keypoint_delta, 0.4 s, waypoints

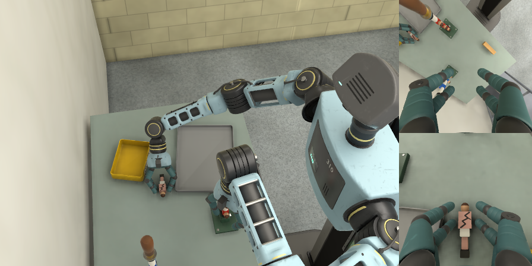R -146 1376 798, 7 77 -64, -99 0 -11, 36, tips 18 -26 131, 19 26 131, -19 26 131, -19 -25 131. L 67 983 498, -1 100 0, 76 0 -65, 41, tips 19 29 131, 19 -28 131, -19 -28 131, -19 29 131. Base. Camera 1403, -1 80 60, 100 1 0

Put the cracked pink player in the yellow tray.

R500500500484500498516500502t500510501i500492501m500492500r500507501 L500500500503500497496500503t500500500i500500500m500500500r500500500 B500500500
